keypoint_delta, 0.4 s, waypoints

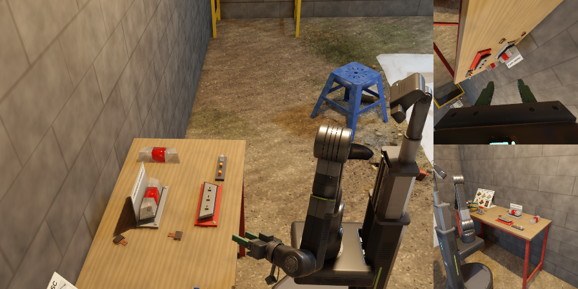R 21 1128 925, -70 25 67, -69 -48 -55, 52. Base. Camera 2165, -3 62 78, 100 6 0

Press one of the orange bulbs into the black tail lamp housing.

R457491599555561480577555564 B500500500
